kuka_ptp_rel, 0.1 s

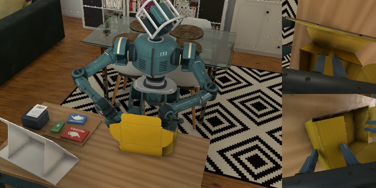R joints 72 41 -79 89 102 -63 42, 510 -98 80, 2 57 -82, 2 82 57, 59. L joints 80 25 -85 76 88 -93 -40, 510 122 73, -14 -1 -99, 99 -2 -14, 19. Torso joints 420. Base. Camera 1765 191 1252, -81 -13 -58, -17 99 1

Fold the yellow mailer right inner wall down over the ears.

R: PTP_REL {A1 3.14, A2 -1.43, A3 -3.98, A4 1.48, A5 -3.95, A6 -0.35, A7 4.78}
R: GRIP(56.4)
L: PTP_REL {A1 0.14, A2 0.03, A3 0.07, A4 0.08, A5 0.10, A6 -0.16, A7 0.05}
L: GRIP(20.0)
SET_torso({t1 -1.6})
